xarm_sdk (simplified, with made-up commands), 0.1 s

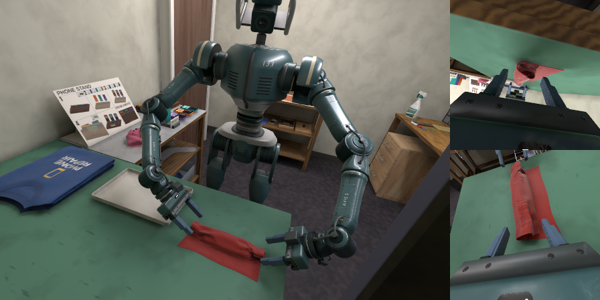R 521 -18 843, 0 77 -63, 100 0 -1, 68. L 520 232 842, -1 -77 -64, 100 0 -1, 68. Base. Camera 979 195 1417, -83 -25 -49, -35 93 11
right.set_servo_cartesian([521.1, -18.1, 842.6, -179.4, -50.6, 89.4])
right.set_gripper_position(525)
left.set_servo_cartesian([520.1, 232.0, 841.6, -179.0, 50.3, 90.6])
left.set_gripper_position(528)
base.move(0.0, 0.0, 0.0)

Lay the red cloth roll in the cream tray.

right.set_servo_cartesian([520.1, -8.7, 821.6, -179.4, -50.6, 89.4])
right.set_gripper_position(424)
left.set_servo_cartesian([520.9, 221.3, 820.6, -179.0, 50.3, 91.1])
left.set_gripper_position(428)
